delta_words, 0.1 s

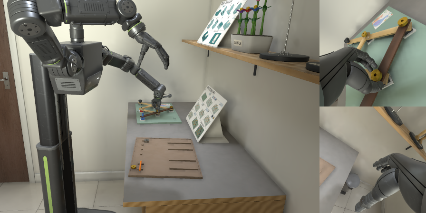R -24 131 898, 0 100 0, 100 0 -10, 81, tips 13 -10 103, 18 89 104, 3 90 105, -11 90 102, -24 88 86. L 2 595 1800, 0 100 0, 25 0 -97, 32, tips 13 -17 104, 20 -61 105, 5 -61 105, -8 -34 55, -18 -33 50. Base. Camera 657, 1 30 95, 100 -3 0

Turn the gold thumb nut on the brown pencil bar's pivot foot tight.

R right 0 tipaway 0 L right 0 tipaway 0 close 6t500496500i500504500m500504500r500500500l500500499 B500500500
